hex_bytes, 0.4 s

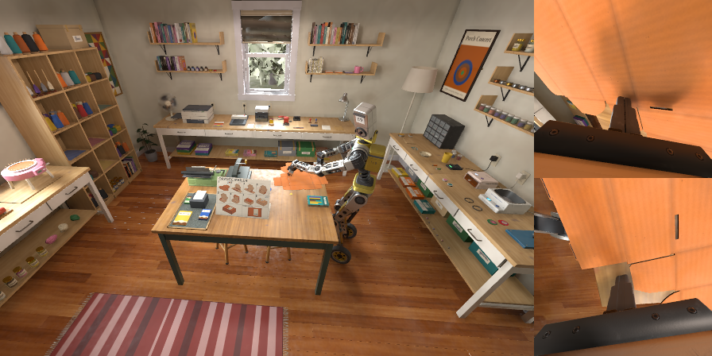R 518 1222 1873, 0 100 0, -100 0 -7, 0. L 224 1216 1843, -20 87 45, -43 34 -84, 0. Base. Camera 1234, 0 56 83, 100 0 0

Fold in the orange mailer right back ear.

7FF8827D3800800800F8C8027FA801800800800F4A800800800
